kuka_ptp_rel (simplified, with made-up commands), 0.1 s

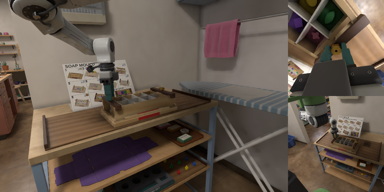R joints -72 82 114 112 -73 -71 82, 676 102 962, 0 0 -100, -81 59 0, 30. Torso joints 569. Base. Camera -55 347 1162, 83 -49 -26, -52 -86 -5

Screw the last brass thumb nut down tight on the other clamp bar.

PTP_REL {A1 -0.32, A2 -0.54, A3 -0.49, A4 0.06, A5 0.31, A6 -0.69, A7 11.71}
GRIP(16.1)
